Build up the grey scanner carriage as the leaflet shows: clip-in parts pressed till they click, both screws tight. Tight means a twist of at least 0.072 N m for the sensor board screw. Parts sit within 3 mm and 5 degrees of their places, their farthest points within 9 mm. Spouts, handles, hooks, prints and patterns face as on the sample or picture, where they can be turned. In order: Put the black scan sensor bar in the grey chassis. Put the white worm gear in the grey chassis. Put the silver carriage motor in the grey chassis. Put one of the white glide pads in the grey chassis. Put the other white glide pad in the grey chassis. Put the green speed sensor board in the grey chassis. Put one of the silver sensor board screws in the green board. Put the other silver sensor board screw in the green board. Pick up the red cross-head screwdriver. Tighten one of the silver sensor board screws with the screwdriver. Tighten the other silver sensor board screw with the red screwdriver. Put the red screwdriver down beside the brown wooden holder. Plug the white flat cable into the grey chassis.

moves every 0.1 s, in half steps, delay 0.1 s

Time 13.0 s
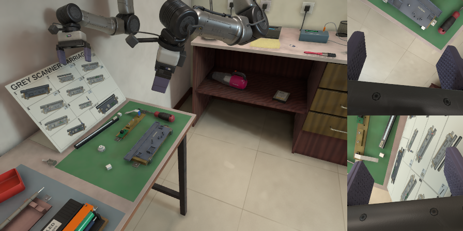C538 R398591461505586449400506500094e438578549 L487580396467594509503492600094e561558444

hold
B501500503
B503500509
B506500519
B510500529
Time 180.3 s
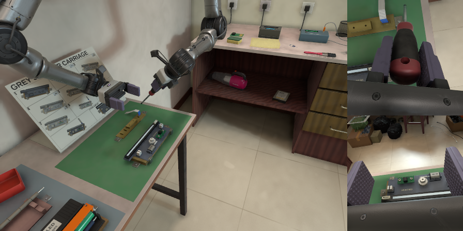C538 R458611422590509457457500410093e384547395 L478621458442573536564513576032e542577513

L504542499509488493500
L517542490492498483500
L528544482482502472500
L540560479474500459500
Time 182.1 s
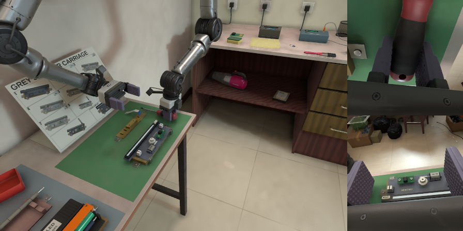C538 R458611421590509457457500410093e384547395 L490656451491599505553500585031e537578511

hold
hold
hold
R500498502500500502500 L500488498498500498500
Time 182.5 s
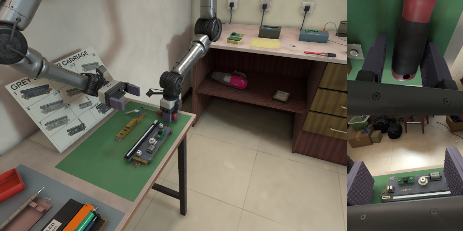C538 R458611421590509457457500410093e384547395 L491657452494600504553500585046e536578511

R501494504503500504500 L500470498498498502500
R501496522506500513500 L500454500501490510500
R502510548511500525500 L500448502503482520500
R503526570517500534460 L501444504504476528500
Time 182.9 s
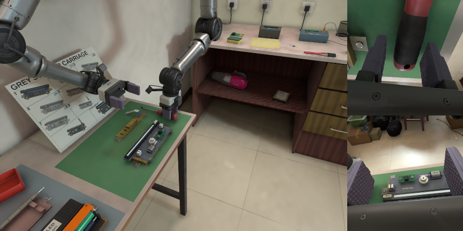C538 R458610423589514457457500410093e383546395 L490651451492600503550502586046e538578514

R504542576519500540460 L503442508504474532500e525494537
R502552574520500542460 L507440505506474533500
R501558572520500542500 L513440506508474533500
R501562568520500542460e528536529 L517442510510474533500
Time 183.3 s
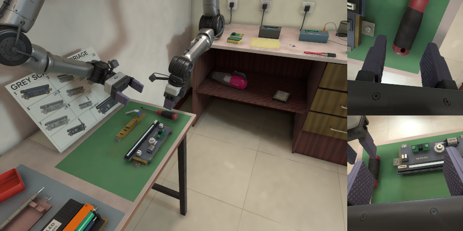C538 R458618438581543461457500410087e384551401 L491639452470595503533508594046e542577521

R498568563519500540460e534538526 L522444513510476533500
R499570553517500538465 L528452513510478533500
R497568541517500536500 L532462514512480531500
R496558529514500530500 L528480514511482525500
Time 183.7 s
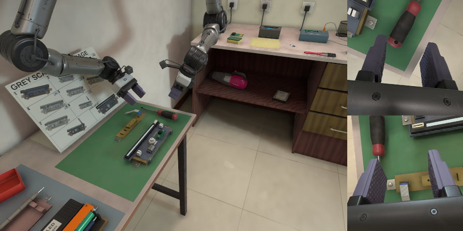C538 R459632451565569468456500410051e390559407 L496627455448585502514506599046e547575529

R496548515511500523500 L521498509509486519500
R497530506508502515500 L511508505506492511500
R498514500
R500502498500500502500
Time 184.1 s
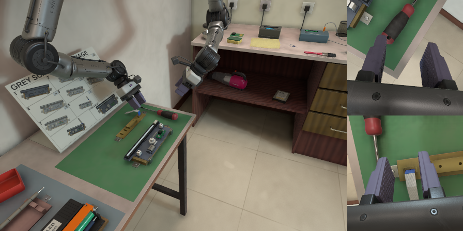C538 R458642456552582475456500410034e394562409 L500625457436577502503500600046e550573533

L500500500
R500500500
R500512500
R500530498
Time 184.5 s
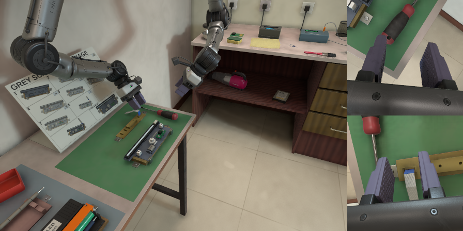C538 R458643455551582475456500410034e395562409 L500625457436577502503500600046e550573533

R500540498
R500538498
R500528500
R500514500
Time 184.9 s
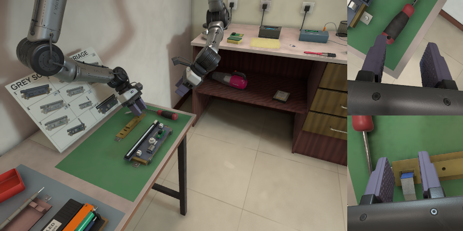C538 R458651455551582475456500410034e397564412 L500625457436577502503500600046e550573533

hold
hold
hold
R500500500500502500477
hold
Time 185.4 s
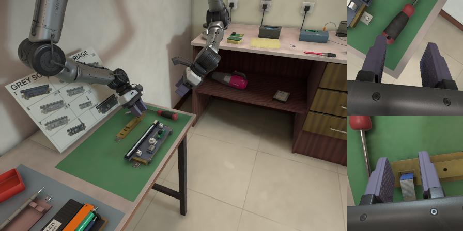C538 R458652455551582475456500410034e397565412 L500625457436577502503500600046e550573533

R500500500500500500500
hold
hold
hold
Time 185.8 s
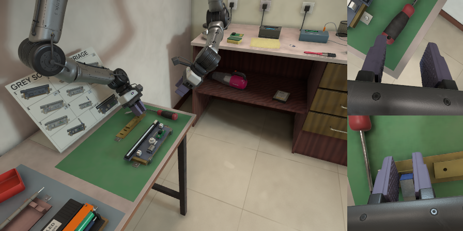C538 R458652455551582475456500410017e397565412 L500625457436577502503500600046e550573533

hold
hold
R500488500500500500495
R502466498500500502504e494488483
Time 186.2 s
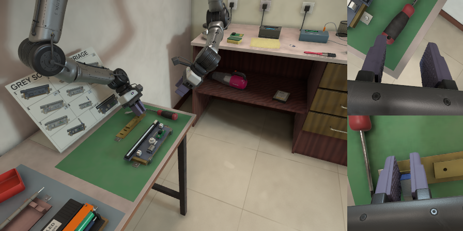C538 R458651455551582475456500410015e397565412 L500625457436577502503500600046e550573533

R512448486e496482468
R532442468503500504500
R552450449503498506500
R564466433503498506500
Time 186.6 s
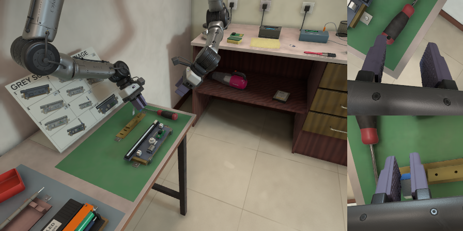C538 R462641451549584476456500410015e397562407 L500625457436577502503500600046e550573533

R569484428503500506500
R564500435503500506500
R552512449503500506500
R532522468
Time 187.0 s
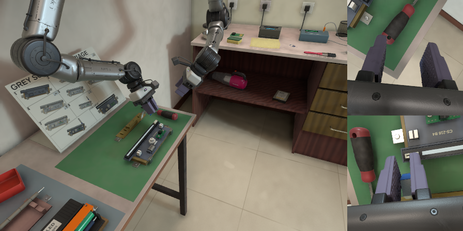C538 R475638437546586478456500410015e403559397 L500625457436577502503500600046e550573533

R514522484
R503514496
hold
hold
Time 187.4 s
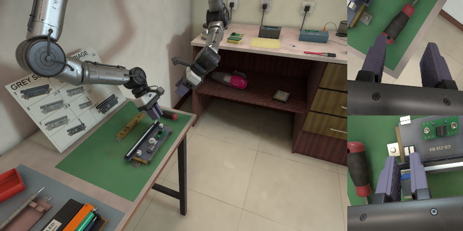C538 R478642433545587478456500410015e407559395 L500625457436577502503500600046e550573533

hold
R498502502
R498506502500502498500
R498508502
R500506500500502500500
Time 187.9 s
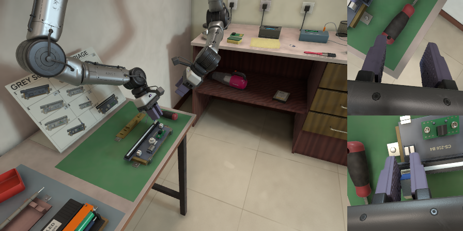C538 R478642434545586478456500410015e406560396 L500625457436577502503500600046e550573533

R502506498
R502506500
hold
hold
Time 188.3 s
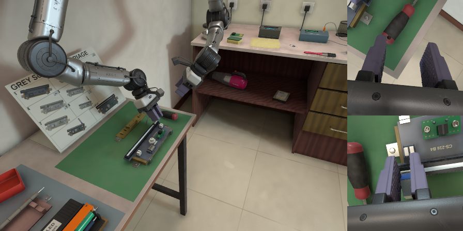C538 R478644433545586477455500411015e407560397 L500625457436577502503500600046e550573533

hold
R498508500
R498516500
R498518500
R498518500
